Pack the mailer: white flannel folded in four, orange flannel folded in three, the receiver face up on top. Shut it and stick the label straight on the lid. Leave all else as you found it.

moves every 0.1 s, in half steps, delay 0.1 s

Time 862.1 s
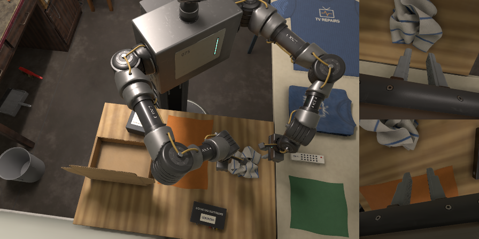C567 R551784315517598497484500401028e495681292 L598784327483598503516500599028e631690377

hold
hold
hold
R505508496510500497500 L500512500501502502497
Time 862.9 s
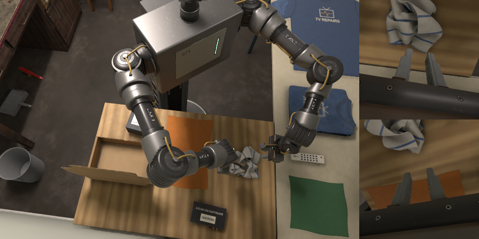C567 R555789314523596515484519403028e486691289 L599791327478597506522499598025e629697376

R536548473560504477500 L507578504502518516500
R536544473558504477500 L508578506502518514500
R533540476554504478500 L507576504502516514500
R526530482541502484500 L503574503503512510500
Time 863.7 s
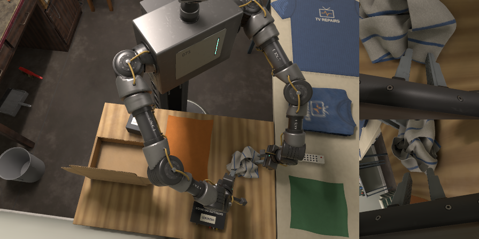C567 R564802306543565563491572432028e488717294 L601820328465593514538500592025e614718370

hold
hold
hold
hold
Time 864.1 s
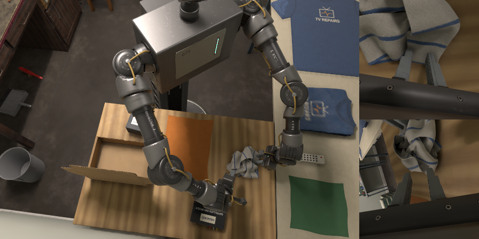C567 R564802306543565563491572431028e488717294 L601821328466593514538500592025e613719370

hold
hold
L500502500
L500506500
L500510500
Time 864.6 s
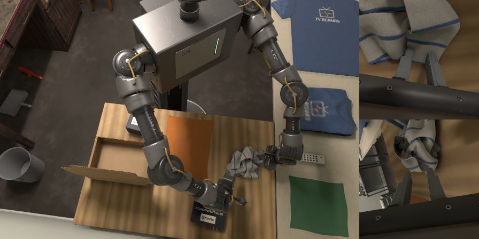C567 R564802306543565562491572431028e488717294 L601821328466593514538500593025e612719370

L500512500
L498512501
L498512501
L500514500
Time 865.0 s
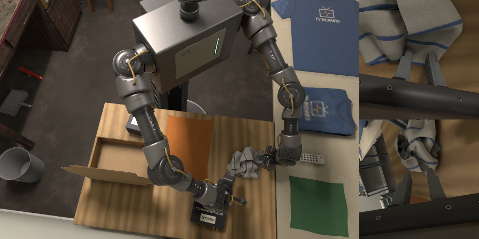C567 R564802306543565562491572431028e488717294 L601823328466593514538500593025e610721370

L500500500 B500500500
hold
hold
hold
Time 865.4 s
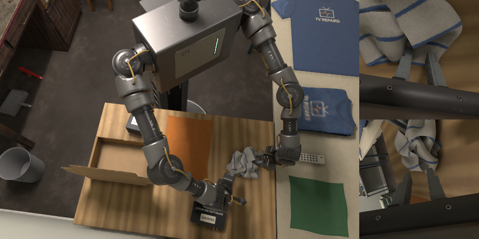C567 R564802306543565562491572431028e488717294 L601823328466593514538500593025e610721370

hold
hold
hold
L500502500
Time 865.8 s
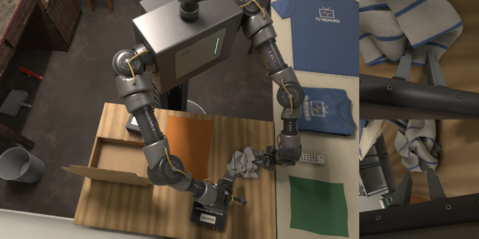C567 R564802306543565562491572431028e488717294 L601823328466593514538500593025e611721370

L500504500
L500506500500502500490
L500506500500502500490
L500506500500500500490
L500506500500500500491
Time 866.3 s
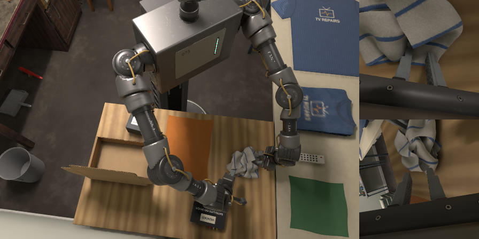C567 R564802306543565562491572431028e488717294 L601823328466593515539500592015e609721369

L500506500500500500492
L498506501500500500495
hold
hold
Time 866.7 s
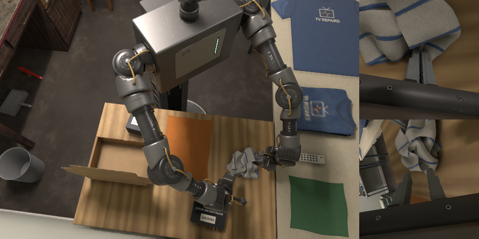C567 R564802306543565562491572431028e488717294 L601823328466593515538500592003e609721369

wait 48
R505508503500500500503
R510516505
R518528512
R523534514
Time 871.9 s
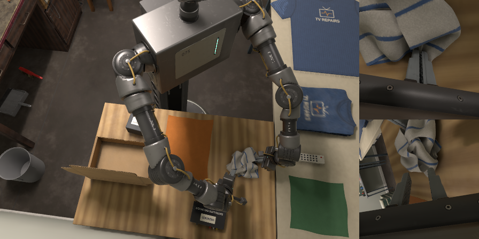C567 R566804307543565562491572431031e491719296 L601823328466593515538500592003e609721369

R521532521
R515524525
R510512526
R504506530
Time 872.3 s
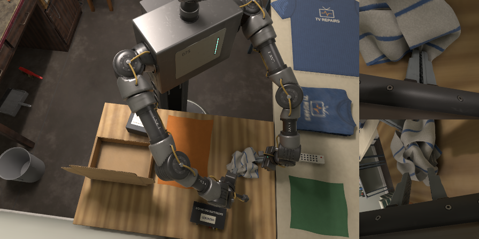C567 R569810312543565563491572431031e494723300 L601823328466593515538500592003e609721369

R502502529
R502502529
R505502524
R503502518
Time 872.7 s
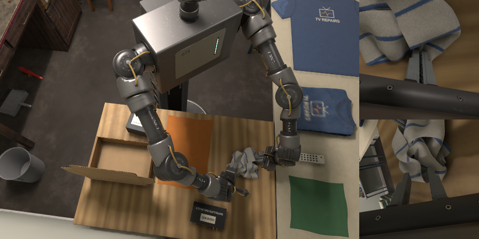C567 R570810318543565562491572431031e492724299 L601823328466593515538500592003e609721369

hold
hold
hold
R499500498500500500469
hold
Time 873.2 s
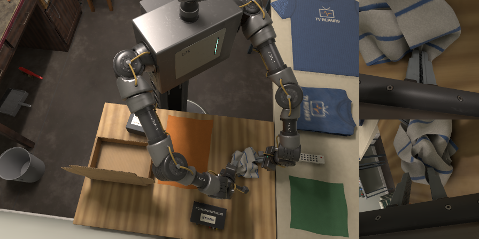C567 R570810319543565562491572431031e492724299 L601823328466593515538500592003e609721369

R500502500
hold
hold
hold
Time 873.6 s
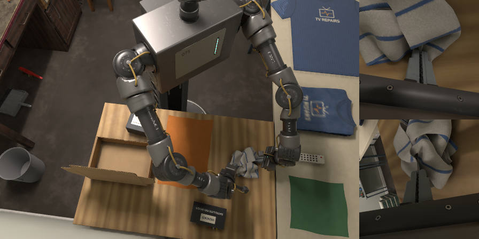C567 R570811319543565562491572431002e492724299 L601823328466593515538500592003e609721369

hold
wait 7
R499492498 L498498501
R499484498498500501500 L498488501
R498476499497500503500 L499476496498498499500
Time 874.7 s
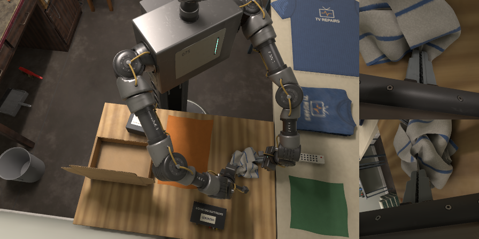C567 R570810319543565562491572431002e491723298 L601823328466593515539500592003e611720369

R496468501493498504500 L502466493497496497500
R494460500488496508500 L504454491498496494500
R489454499482496511500 L503448489498494492500
R486448496479496512500e495430476 L501438483497494490500
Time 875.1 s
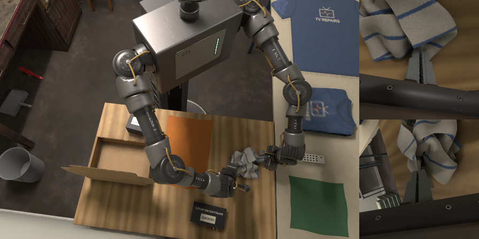C567 R569803319540571558489567426002e489715294 L601816327468594513536500593003e617713371

R482442497475494515500 L503432482497492488500
R480438495471494516500 L504428478498490484500
R477440494468494520500 L504428476498488484500
R477442494466494520500 L503428474496488485500
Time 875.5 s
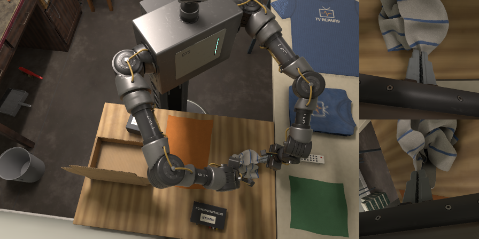C567 R565791318530584545485551415002e489699291 L602802323477597509530499595003e622702371

R477442492465492523500 L505428474495488483500
R479440493467492522500 L505430476495490483500
R479438493466494520500e541412521 L505430476496490485500
R480436495468494520500 L506426477496490485500
